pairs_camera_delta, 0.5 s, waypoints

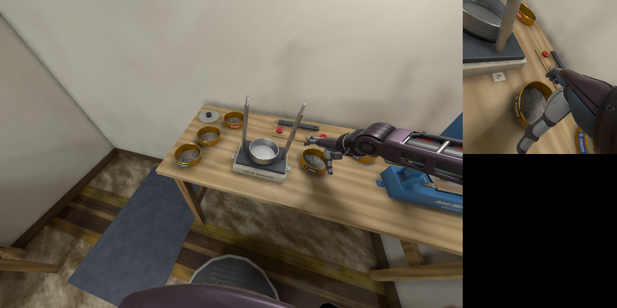R 307 18 557, 0 68 73, -24 -71 66, 81, tips 12 -30 91, 18 108 91, 3 109 92, -10 109 89, -26 104 72. Base. Head 11 50. Camera 490, 0 -65 -76

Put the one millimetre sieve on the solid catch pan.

position x=+9 y=-1 z=+18 rotation rx=+0.2 ry=+0.8 rz=-0.1 thumb thumb_x=+0 thumb_y=+0 thumb_z=+0 index index_x=+0 index_y=+0 index_z=+0 middle middle_x=+0 middle_y=+0 middle_z=+0 ring ring_x=+0 ring_y=+0 ring_z=+0 little little_x=+0 little_y=+0 little_z=+0
